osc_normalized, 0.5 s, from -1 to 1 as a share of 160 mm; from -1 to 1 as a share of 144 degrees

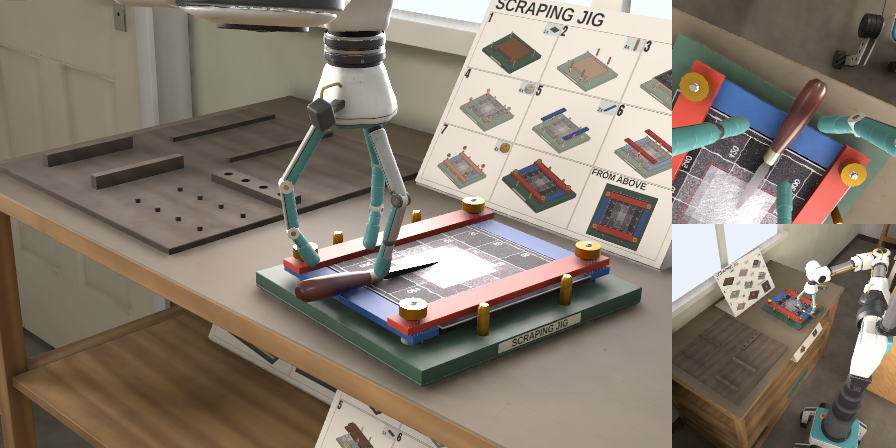R 359 -459 79, 0 0 -100, 37 93 0, 73, tips 0 -43 199, 37 21 200, -37 22 200. Base. Camera -529 -984 508, 80 49 -36, 52 -85 0

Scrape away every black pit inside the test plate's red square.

[-0.038, 0.011, 0.003, 0.000, 0.000, 0.000, 0.15, 0.000, 0.000, 0.000, 0.000, 0.000, 0.000, 0.000, 0.000, 0.000, 0.000, 0.000, 0.000]
